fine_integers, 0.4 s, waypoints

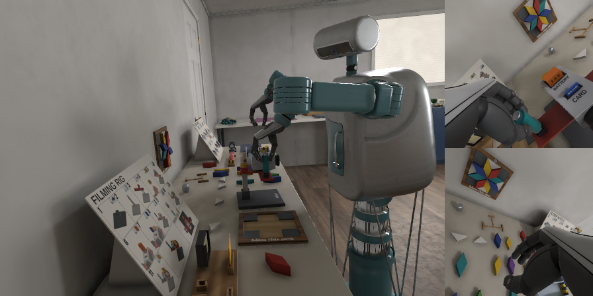R 408 -278 286, 0 0 -100, 82 -57 0, 31, tips 15 24 124, 24 69 126, 7 70 125. L 406 82 200, 3 0 -100, -100 -6 -3, 15, tips 14 -30 124, 24 -61 125, 6 -59 125. Base. Camera 454 1118 454, 10 -98 -19, -99 -8 -8
40756,-27810,28565,-27809,-14582,-82,3091,1513,2379,12413,2380,6927,12566,656,7014,12542,40613,8214,20043,-22713,21433,-297,1527,1441,-2974,12387,2390,-6084,12482,596,-5916,12473,0,0,0

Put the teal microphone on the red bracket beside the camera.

40776,-27808,28566,-27808,-14583,-79,3124,1436,2382,12414,2384,6933,12564,659,7020,12539,40598,8219,20045,-22720,21440,-264,1788,1436,-2871,12387,2381,-6300,12513,603,-6020,12474,-5,2,0
